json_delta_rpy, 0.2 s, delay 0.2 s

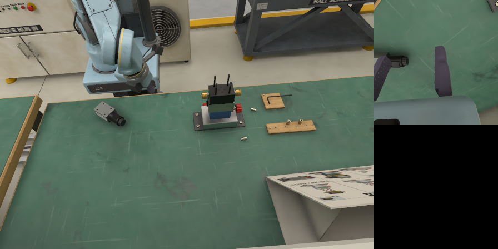R 398 219 161, -20 18 -96, 48 88 7, 66. Base. Camera 873 330 654, -56 -1 -83, 6 100 -5

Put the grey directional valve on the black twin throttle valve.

{"arm": {"position": {"x": -13.6, "y": -39.1, "z": -15.2}, "rotation": {"roll": -3.6, "pitch": 4.9, "yaw": 16.3}}}
